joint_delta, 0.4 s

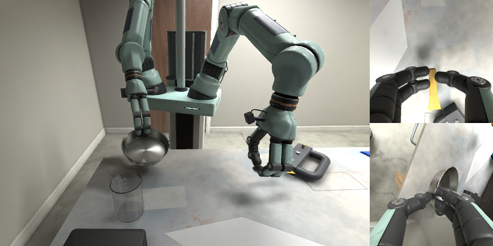R joints -55 47 -41 105 49 22 -68, 650 71 105, 44 31 -85, 64 55 53, 0, tips 0 -9 175, 15 13 179, -15 12 179. L joints 1 50 -40 62 1 78 -30, 713 460 75, 11 -14 -98, -89 -46 -3, 9, tips 0 18 159, 15 -13 160, -15 -13 159. Torso joints 535. Camera 1185 387 411, -87 -26 -42, -28 96 0

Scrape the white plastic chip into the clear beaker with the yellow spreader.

R499549424341322702489501t500525486i500473486m500475487 L538420580573617455447491t500482488i500513493m500513493
